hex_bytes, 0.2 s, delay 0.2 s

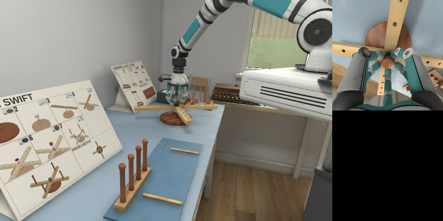R 73 313 1165, 1 100 0, 55 0 83, 37, tips 0 -27 146, 25 -9 146, 15 21 146, -14 22 146, -26 -7 147. Camera 428, 1 31 95, 100 -4 0

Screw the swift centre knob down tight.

7FD8058027FA8022D9C5F800800800800800800800800800800800800800800800
